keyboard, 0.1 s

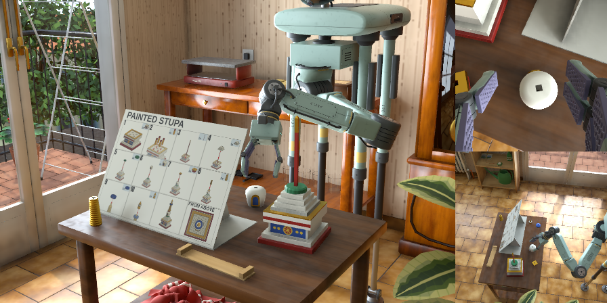R 82 505 1460, -18 76 -62, -96 -1 26, 76. Base. Camera 606, -1 29 96, 100 2 0

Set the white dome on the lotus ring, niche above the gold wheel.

> a2 f2 w3
